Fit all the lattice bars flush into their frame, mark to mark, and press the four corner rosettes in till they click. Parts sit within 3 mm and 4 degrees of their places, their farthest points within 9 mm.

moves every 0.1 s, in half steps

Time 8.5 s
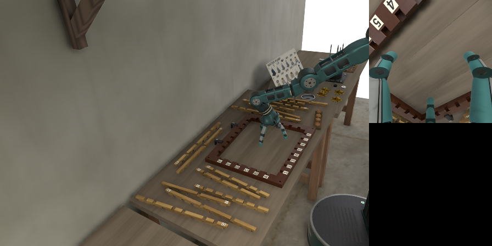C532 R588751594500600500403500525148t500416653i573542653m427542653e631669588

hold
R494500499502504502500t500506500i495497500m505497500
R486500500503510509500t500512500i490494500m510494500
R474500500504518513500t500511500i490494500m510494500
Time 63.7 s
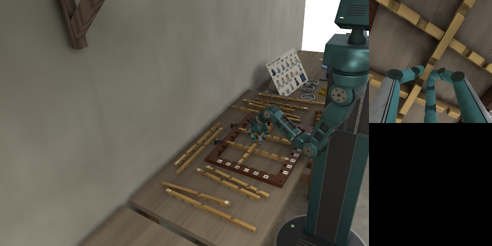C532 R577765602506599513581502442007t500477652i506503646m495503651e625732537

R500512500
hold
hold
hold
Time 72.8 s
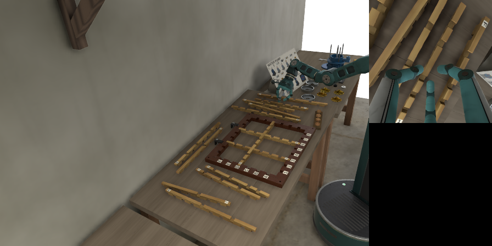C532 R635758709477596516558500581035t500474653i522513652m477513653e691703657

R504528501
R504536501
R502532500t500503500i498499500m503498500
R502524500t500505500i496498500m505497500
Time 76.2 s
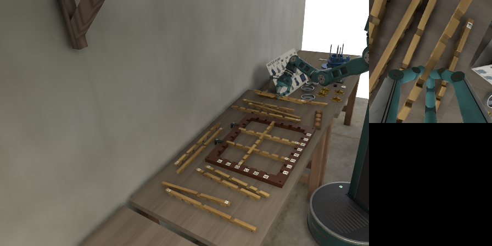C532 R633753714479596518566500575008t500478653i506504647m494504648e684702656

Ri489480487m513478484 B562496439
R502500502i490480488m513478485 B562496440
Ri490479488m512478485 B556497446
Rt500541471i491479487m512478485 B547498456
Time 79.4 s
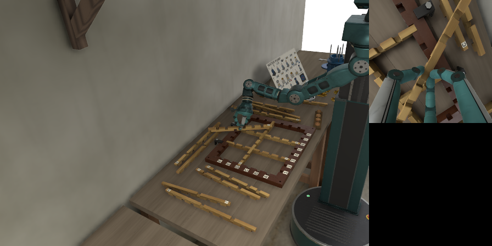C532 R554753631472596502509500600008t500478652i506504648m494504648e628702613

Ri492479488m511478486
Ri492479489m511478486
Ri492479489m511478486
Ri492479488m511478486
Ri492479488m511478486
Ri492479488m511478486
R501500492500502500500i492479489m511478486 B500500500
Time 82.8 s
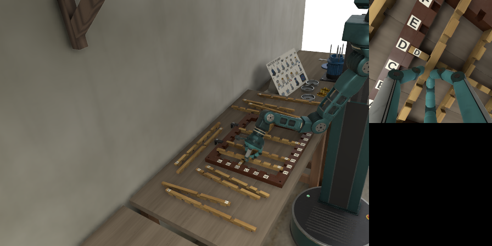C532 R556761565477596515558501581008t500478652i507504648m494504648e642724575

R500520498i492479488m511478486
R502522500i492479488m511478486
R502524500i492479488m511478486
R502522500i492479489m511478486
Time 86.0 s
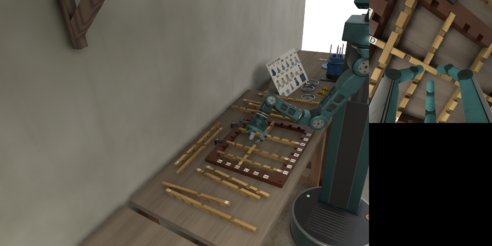C532 R567753594480597514558501581034t500474652i522512652m478512652e646726585

R543500616
R543500616499500496500
R545500614499500496500
R543500614499500496500
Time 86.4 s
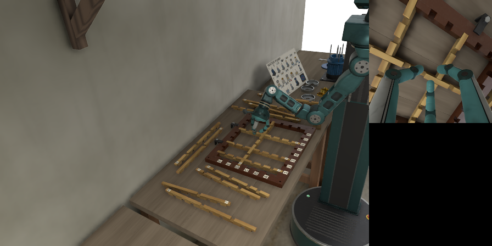C532 R576753618482598512558501581034t500474652i522513652m478513652e649725596

R545500616499500496500
R545500616499502496500
R543500616499502496500
R543500614499500496500
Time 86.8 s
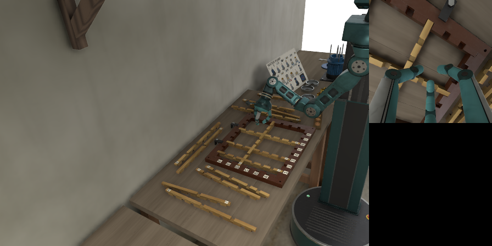C532 R585753642484598510559501581034t500474652i522513652m478513652e650722607

R543500614499500496500
R545500616
R545500614499500496500
R544500612
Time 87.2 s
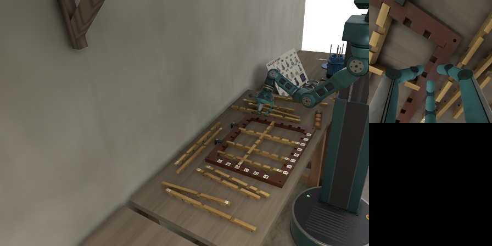C532 R593753662486599509559501581034t500474652i522513652m478513652e651715622

R539504603499500496500
R535508590
R528516571
R519524547500500498500
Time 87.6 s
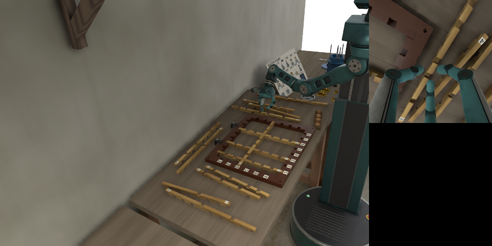C532 R601756682488599508558501581034t500474652i522513652m478513652e652704635

R512524526
hold
R500504502
hold
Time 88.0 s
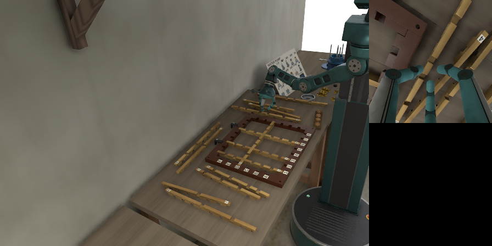C532 R602758685489599508558500581034t500474652i522513652m478513652e652701637

hold
hold
R500514500
R502528500
R502534500
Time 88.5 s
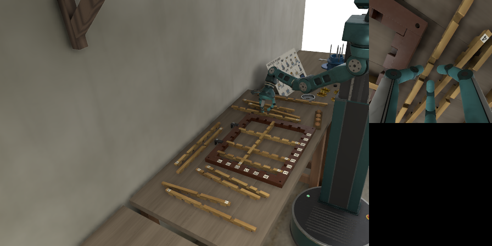C532 R602761685489599508558500581034t500474652i522513652m478513652e651701637

R500532500t500502500i498499500m502499500
R500524500t500504500i496498500m504498500
R500516498t500504500i496498500
Rt500504500i496497500m504498500
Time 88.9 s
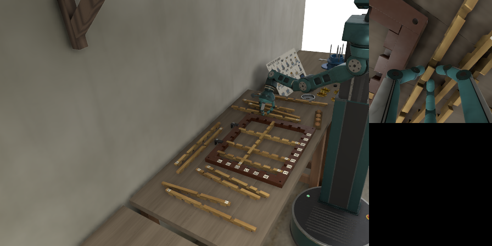C532 R602766685489599508558500581028t500477652i519511652m481511652e651700638

R500502500t500504500i496497500m504498500
R502500502t500504500i496497500m504498500
Rt500499500i499500500m504497500
R502500502m505497500
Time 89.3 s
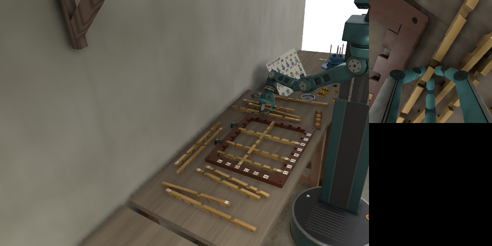C532 R602766685489599508558500581022t500479653i516509653m484509653e651700638

R502500502m505497500
Rm506497500
Rm506496499
Rm507496499
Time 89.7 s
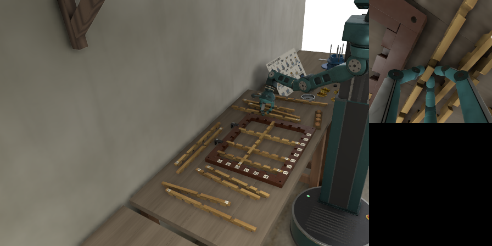C532 R602767685489599508558500581020t500477653i516509653m488507654e651700638

Rm507496499
Rt500508497i492495496m510494494
R500500500t500522490i476486485m524486481
R500498500t500533480i465480471m535480465
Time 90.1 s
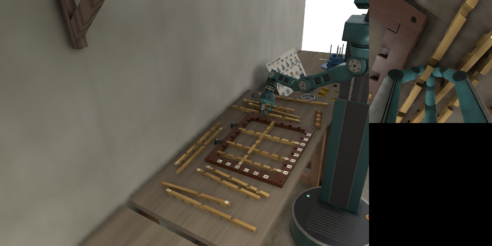C532 R602767685489599508558500581014t500477653i512507651m492504653e651700638

R500482500t500536477i471483474m535479464
R502462500i472484474m533480467
R509444493500506500500t500535478m532481468
R521436481500516500500m532481468
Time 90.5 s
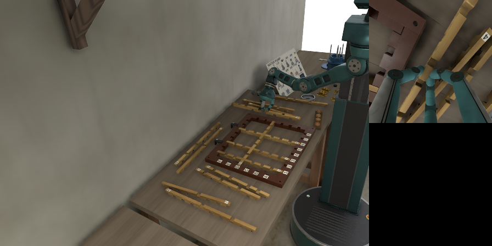C532 R603760685489599508560500580007t500477653i506503648m495503651e652702637

R540452464500530500500
R554476450500540500500i473483473m532480468
R566492439500548500500i473483473m531480469
R573494430500556502500i473482473m531480469
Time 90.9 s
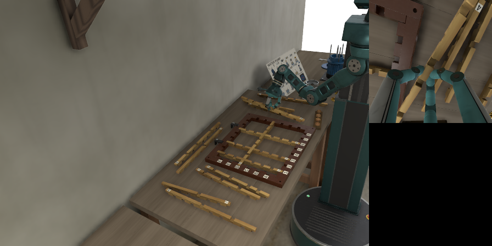C532 R611753677491599510575500566007t500477652i506503648m495503651e661717625

R578496427498562502500i473482473m531480469
R573498432498558500500i473482473m531480469
R561498445500548500500i473482473m531480470
R545500456500536500500i473481473m530480470
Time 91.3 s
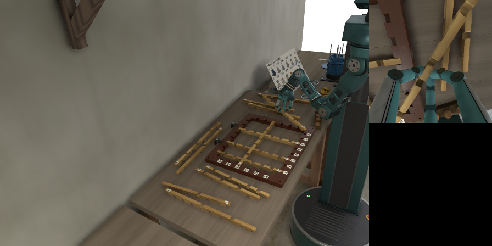C532 R628753662495599513596501527007t500477652i506503648m495503651e672729608

R531500470500524500500i473481473m530480470
R516500486500512500500i474481472m530480470
Ri474480472m530480470
Ri474480472m530480471
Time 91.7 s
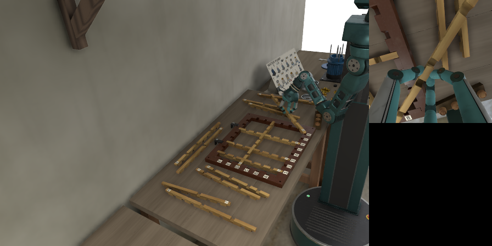C532 R632753658496599514599502516007t500477652i506503648m495503651e675731602

Ri474480472m530480471
Ri474480472m529480471 B502500500
Ri474480472m529480472 B509500500
Rt501536478i474479472m529480472 B520500500
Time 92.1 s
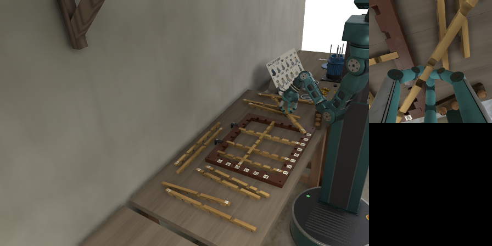C532 R632753658496599514599502516007t500477652i506503648m495503651e674731601

Ri474479471m528480472 B533500501
R495498493i474479471m528480472 B544500501
Rt501536477i474479471m528480473 B554500501
Ri474479471m528480473 B561500501
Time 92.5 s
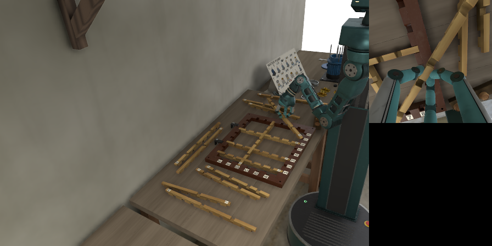C532 R622753644496599514599502516007t500477652i506503648m495503651e664731588

Ri474479471m527480474 B566500501
Ri474479470m527480474 B569500501
Rt501536477i474478470m527480474 B570500501
Rt501536477i474478470m526480475 B567500501
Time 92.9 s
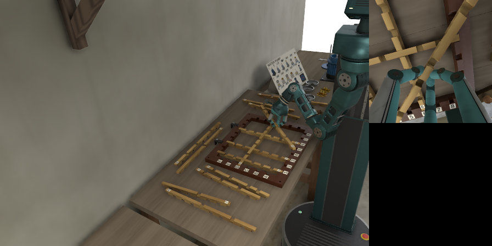C532 R605753621496599514599501517007t500477652i506503648m495503651e648731565

Rt501536477i474478470m526480475 B562500501
Rt501536477i474478470m526480476 B555500501
Rt501536477i474478470m526480476 B546500501
Rt501536477i474478470m525480477 B536500500
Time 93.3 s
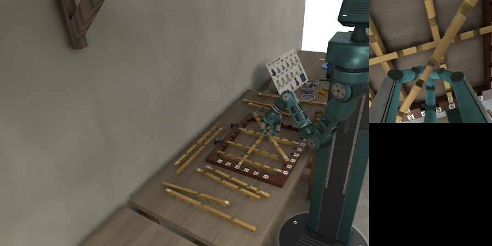C532 R591753602496599514599501517007t500477652i506503648m495503651e634731546

Rt501536477i474478470m525480477 B524500500
Rt501536477i474478470m525480477 B512500500
Rt501536477i474477470m524480478
Rt501536477i474477470m524481478
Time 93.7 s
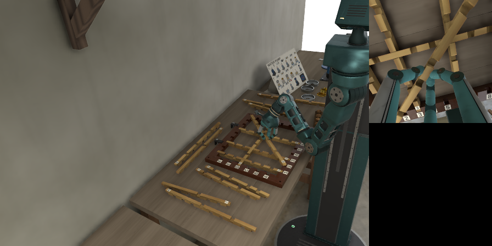C532 R587753596496599514599501517007t500477652i506503648m495503651e630731541

Rt501536477i474477469m524481478
Rt501536477i474477469m523481479
Rt501536477i474477469m523481479
Rt501536477i474477469m523481479
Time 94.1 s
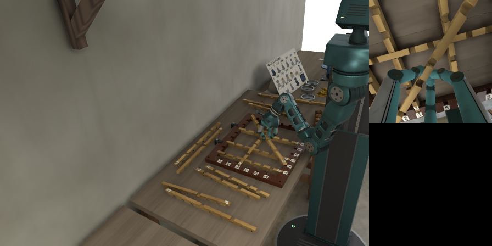C532 R588753597496599514599501517007t500477652i506503648m495503651e631731541

Rt501536477i474477469m522481480
Rt501536477i474477469m522481480
Rt501536476i474476468m522481480
Rt501536476i474476468m521481480
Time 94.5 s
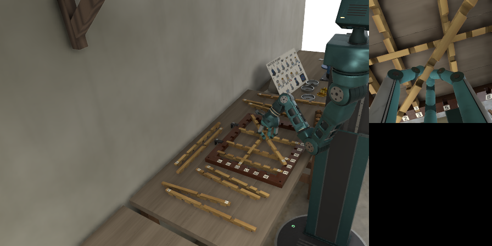C532 R588753597496599514599502517007t500477652i506503648m495503651e631731541

R500500498500502500500t501536476i474476468m521481481
R505500495500510500500t501536477i474476468m521481481
R509500491500520500500t501536477i474476468m521481482
R512498488500528500500t501536477i474476468m520481482
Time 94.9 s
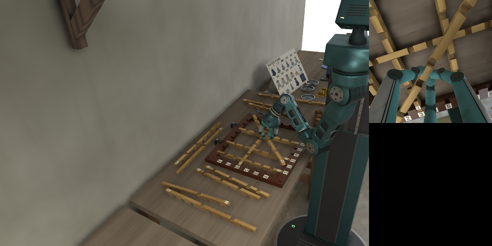C532 R589753596497599514599501510007t500477652i506503648m495503651e631732539

R514498486500538502500t501536477i474476468m520481482
R519500481500546502500t501536477i474476467m520481482
R523502479500552500500t501536477i474475468m519481483
R524502477500554500500t501536477i474475467m519481483
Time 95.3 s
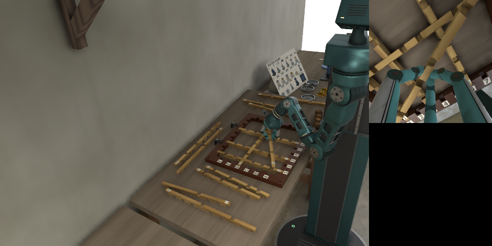C532 R593753592501599514598502479007t500477652i506503648m495503651e634734532

R523502479500554500500t501536477i474475467m519481483
R521508481500548500500t501536477i474475467m518481484
R517516484502538500500t501536477i474475467m518481484
R510526489502526500500t501536477i474475467m518482484
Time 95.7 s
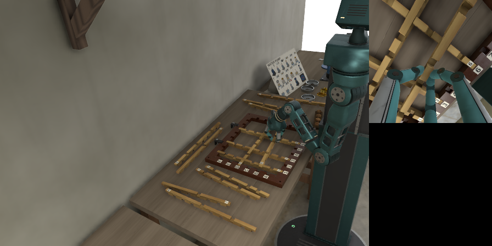C532 R597755589505599513585503448007t500477652i506503648m495503651e637735525

R507528493500516500500t501536476i474475466m518482484
Rt501536477i474475467m517482485
Rt501536477i474475467m517481485
R500500500t501536477i474475467m517481485
Rt501536477i474475467m517481485
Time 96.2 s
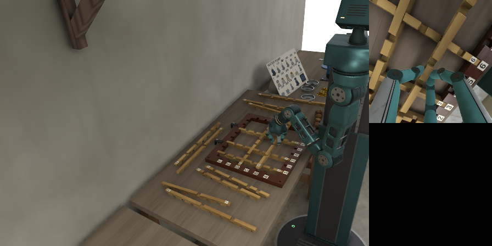C532 R598759588506599513581503442007t500477652i506503648m495503651e638736522

Rt501536477i474475467m516481485
Rt501536476i474475466m516481485
Rt501536476i474475466m516481485
Rt501536476i474475466m516481485
R500500500t501536476i474475466m516481485
R500504498498500500500t501536476i474475466m516481485
R500510498496500499500t501536477i474475467m516481486
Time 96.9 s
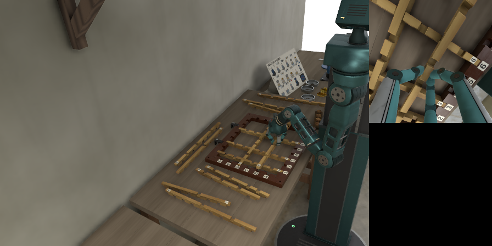C532 R598759588506599513581503442007t500477652i506503647m495503651e638736522

R500516498t501536477i474475467m516481486
R500518500t501536476i474475466m516481485
R500520500t501536476i474475466m516481485
R500522500t501536476i474475466m515481485
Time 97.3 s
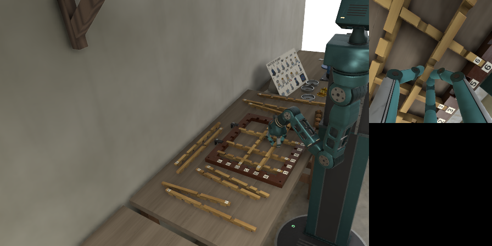C532 R598762587506599511581502442007t500477652i506503647m495503652e639736521

R500520500t501536477i474475466m515481485
R500514500t501536477i474475467m515481486
R500508500t501536477i474475466m515481486
Rt501536477i474475466m515481486
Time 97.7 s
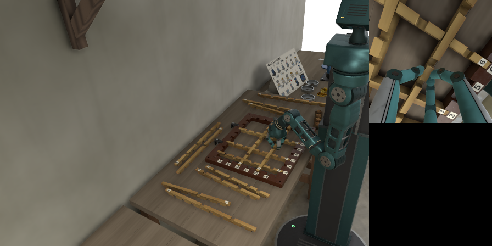C532 R598765587506599511581502442007t500477652i506503647m495503651e640736519

Rt501536477i474475466m515481486
Rt501536477i474475466m515481486
Rt501536477i474475466m515481486
Rt501536477i474475466m515481486
R500504500t501536477i474475466m515481486
R500508500t501536477i474475466m515481486
R500512500t501536477i474475466m515481486
R500516500t501536477i474475466m515481486
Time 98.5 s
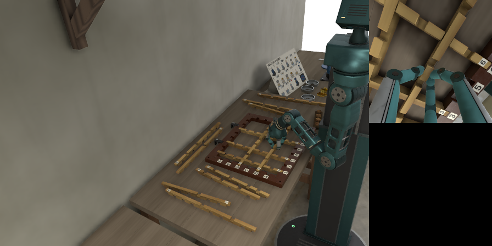C532 R598765587505599512581502442007t500477651i506503647m495503651e640736519

R500516502t501536477i474475466m515481486
Rt501536477i474475467m515481486
R500510502t501524488i481486482m509488492
R500502502t500504499i497497498m502498499
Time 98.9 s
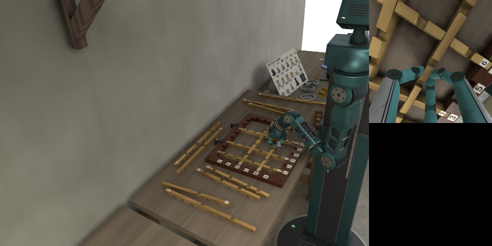C532 R598766587505599512581502442007t500477652i506503647m495503651e640736519

R500498502t500499500i501500500m499500500
R498498502t500499500i501501500m499501500
R498498502t500499500i502501500m499501500
R497498504t500498500i502501500m498501500
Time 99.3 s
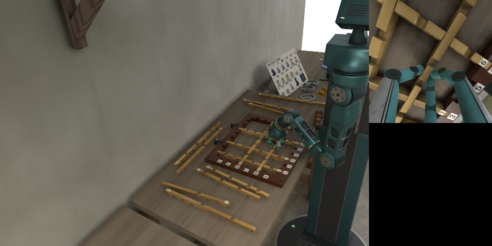C532 R598766587506599511581501442012t500474652i507504648m493504652e640736519

R497496504t500494500i510506502m492505500
R495494503t500494500i514508503m485508499
R496486501t500497500i515509504m482510499
R500472500t500501500i508504503m489506500
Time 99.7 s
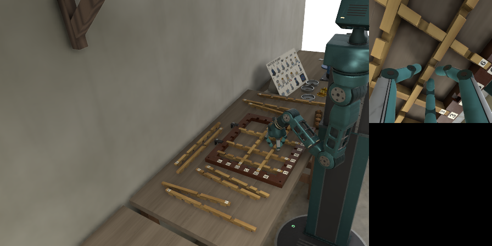C532 R597764588506599511581501442035t500468652i520512651m480511651e639736520

R495456495500496500500t500503500i502501502m497502501
R482446483498488500500t500504500
R459450465498474500500t500504500
R432468443496456501500
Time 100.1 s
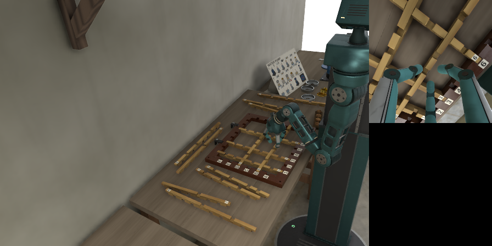C532 R595756586505599511585501447038t500472652i523513653m476514652e636735524

R410486424494442501500
R404496415494436501500
R400500412494434501500
R398502414492434501500
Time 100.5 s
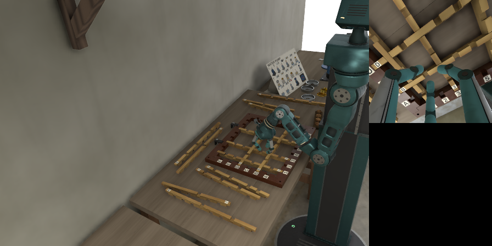C532 R574753568501600509599500490036t500474652i522513653m477513652e631735526

R398502414492434501500
R398500414492434499500
R398500414492434499500
R398500414494434499500
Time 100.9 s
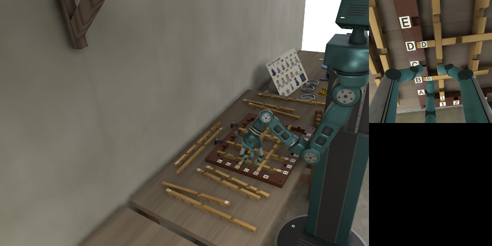C532 R554753550499600504593499536036t500474652i522513653m477513652e619732528

R405504419494438499500
R416508429494446499500
R432514443494456499500
R453524461496470499500
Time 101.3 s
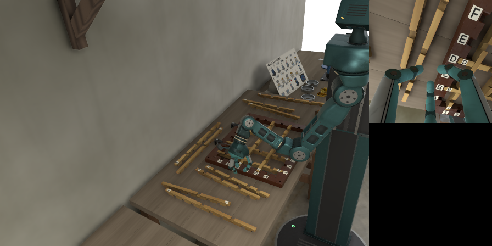C532 R537754535500600501573499569036t500474652i522513653m477513652e605727528

R473528478498482500500
R489518490
hold
hold
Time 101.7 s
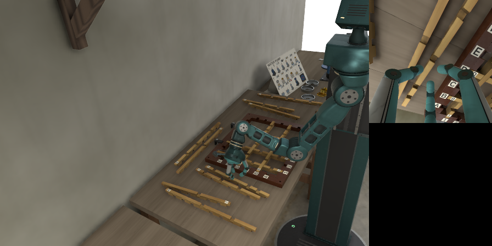C532 R533758532500600500567500574036t500474652i522513653m477513652e603726528

hold
hold
R502514500
R502528502
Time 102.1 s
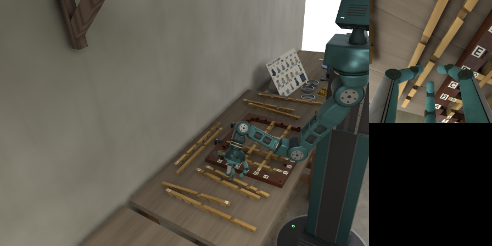C532 R533760532500600500567500574036t500474652i522513653m477513652e603726528

R502534502500502500500
R500532500t500502500i497498500m502499500
R500524500t500504500i495497500m504498500
R502516500t500504500m504498500
